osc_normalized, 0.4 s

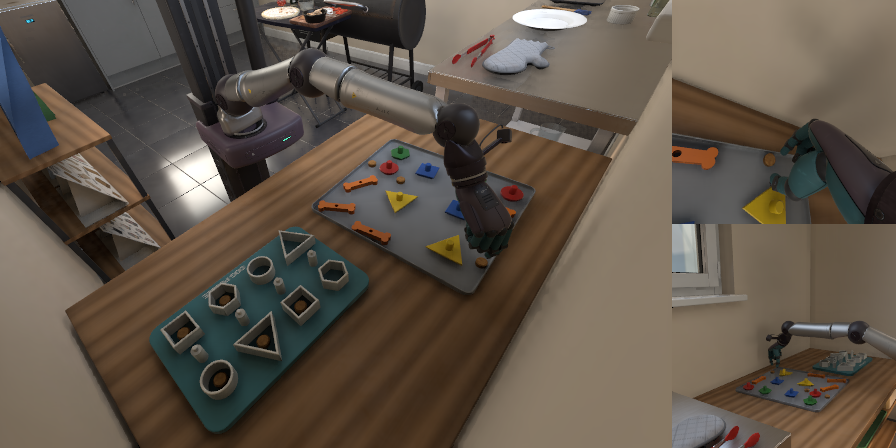R 843 99 57, 0 0 -100, 98 -21 0, 18, tips 15 23 124, 15 70 126, 6 43 74, -10 40 66, -21 39 59. Base. Camera 1000 -356 564, -56 41 -72, 64 77 -7

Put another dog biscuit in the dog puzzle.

[-0.001, 0.000, -0.006, 0.000, 0.000, 0.000, 0.63, 0.000, 0.000, 0.000, 0.000, 0.000, 0.000, 0.000, 0.000, 0.000, 0.000, 0.000, 0.000, 0.000, 0.000, 0.000, 0.000, 0.000, 0.000]
